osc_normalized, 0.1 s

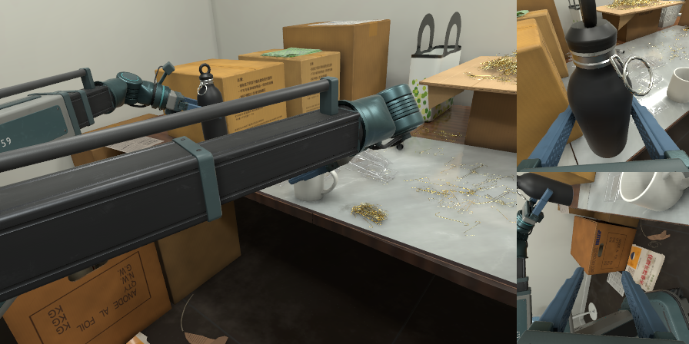R 574 351 158, -64 55 -54, 45 -30 -84, 56. L 411 703 189, 88 25 -41, 27 -96 -1, 70. Camera 515 -265 441, 0 90 -43, 100 -5 -9

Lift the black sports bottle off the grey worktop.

[0.001, -0.001, 0.065, 0.000, 0.000, 0.000, -0.41, 0.000, -0.001, 0.066, 0.000, 0.000, 0.000, -0.43]
